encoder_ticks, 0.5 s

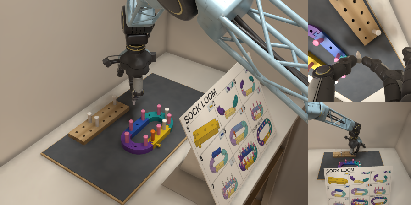R joints 0 60 -35 78 39 45 -4, 841 -299 111, 11 -9 -99, 75 -65 14, 9, tips 0 -18 176, 30 102 173, 0 14 177, -30 101 173. Torso joints 554. Base. Camera 205 522 823, 45 -67 -59, -82 -57 2
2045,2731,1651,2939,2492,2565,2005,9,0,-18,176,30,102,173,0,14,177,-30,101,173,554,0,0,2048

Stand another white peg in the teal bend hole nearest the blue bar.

2136,2658,1768,3046,2449,2491,1595,0,0,-10,173,30,96,176,0,3,173,-30,94,176,554,0,0,2048
